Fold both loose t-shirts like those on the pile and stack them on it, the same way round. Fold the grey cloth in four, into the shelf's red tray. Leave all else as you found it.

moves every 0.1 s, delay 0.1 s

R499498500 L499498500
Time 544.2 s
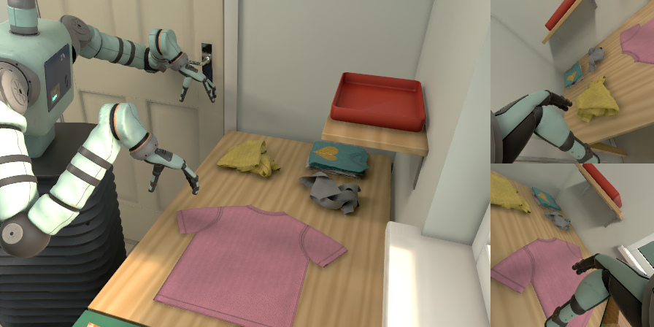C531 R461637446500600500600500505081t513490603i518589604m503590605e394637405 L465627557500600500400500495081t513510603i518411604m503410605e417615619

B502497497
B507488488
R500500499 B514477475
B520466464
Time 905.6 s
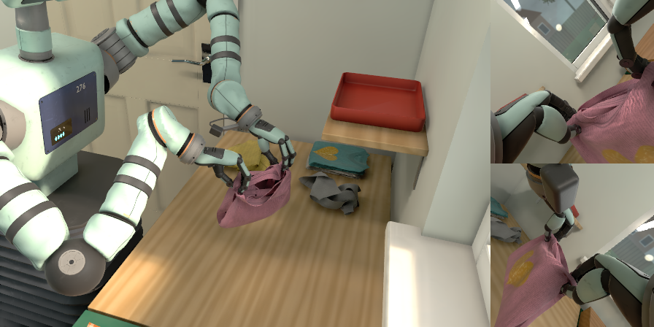C531 R499623428534594498594466494000t517535603i517550606m504547604e433623371 L523622449530594485416533544002t510467603i518452605m504451605e480540522

R499498500 Le502503501
hold
R499498500
Rt499517493 L499498501
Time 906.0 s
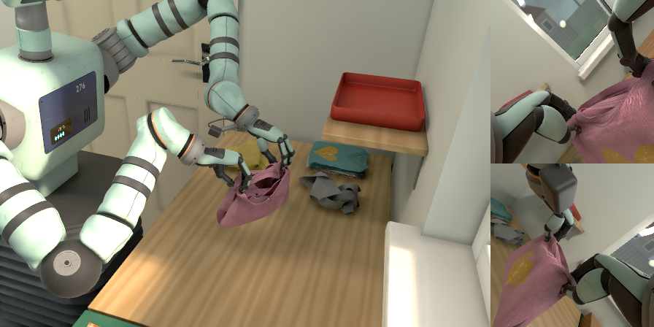C531 R499622428534594499594466497000t517535603i517550606m504546604e433622369 L523622450531594486415534541002t509467603i518452605m504451605e481542523

L499498501
hold
Ri500483493 B500501505
B501502517
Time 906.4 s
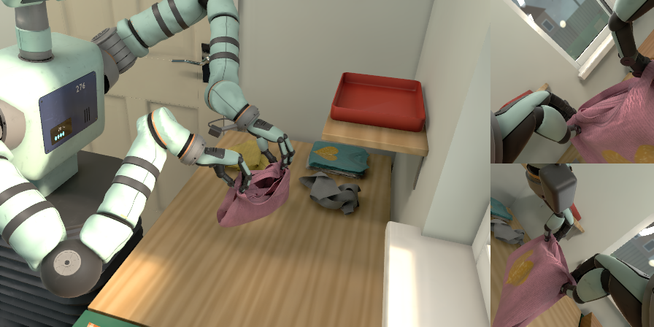C531 R499622428534594499594466497000t517536603i517550606m504546604e433622369 L523622451531594486415534540002t509467603i518452605m504451605e481542524

L499499501499500500500 B501503531
Rt498517492 B501504544
Rm500495498 B501506555
B502507563
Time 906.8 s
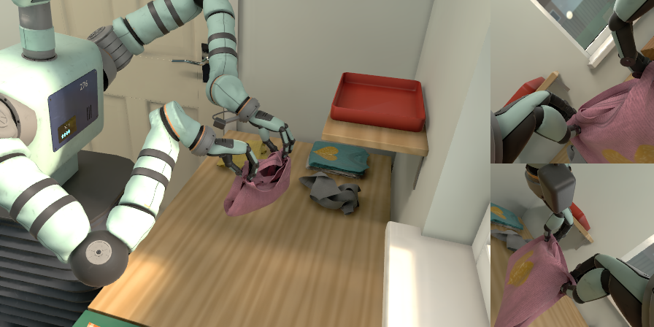C531 R504622443534594503594466507000t517536603i518550606m504546604e442622375 L525622467532594488411534531002t509467603i518452605m504451605e476542534

B505508575
B505508573
Lt506482493 B503507568
Rm500495497 B501506562
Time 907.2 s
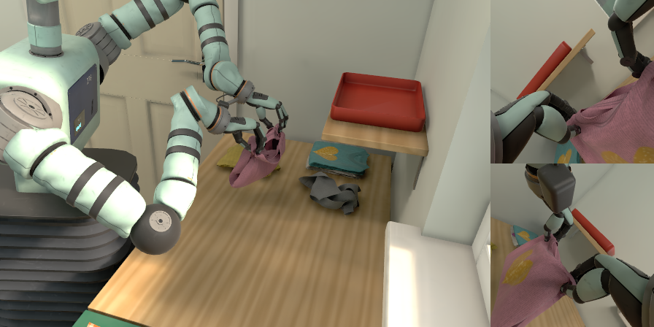C531 R509623473532594510590466527000t517536603i518550606m504546605e462622393 L524623502534594495407534511002t509467603i518452605m504451605e462542555

Ri499483493 B500506555
B499505545
Li498513495m500508497 B499503532
B500502518
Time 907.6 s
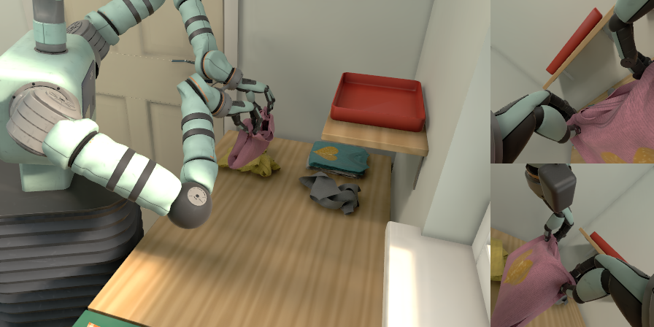C531 R506622496531594515584466541000t518536603i519550606m503546604e475622410 L516622526535594501406535496002t508466603i518452605m504451605e447542571

hold
Lt507481492i500514494
hold
hold
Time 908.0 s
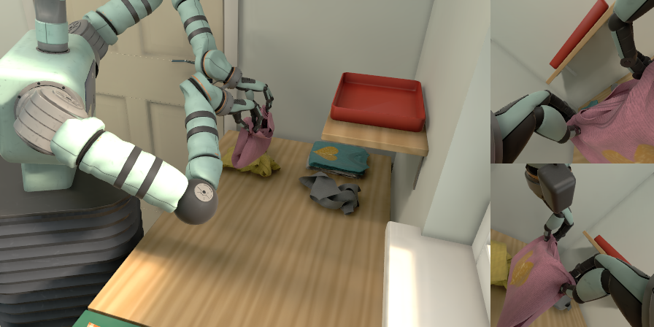C531 R507623498530594516584466543000t518536603i519550606m503546604e477622414 L516623529534594502406534494002t508467603i517453605m503452605e444542573

hold
hold
hold
hold
